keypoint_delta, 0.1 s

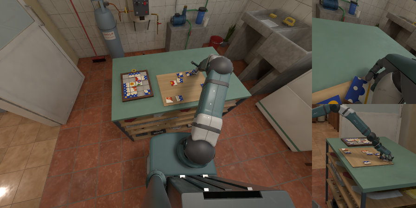R 372 708 766, -24 94 22, 67 0 75, 30, tips 15 16 108, 16 77 109, 6 43 71. Base. Camera 723, 0 87 50, 100 0 0

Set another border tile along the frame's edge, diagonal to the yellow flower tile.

R499498502505501499498501494t500500500i499501501m500500501 B500500500
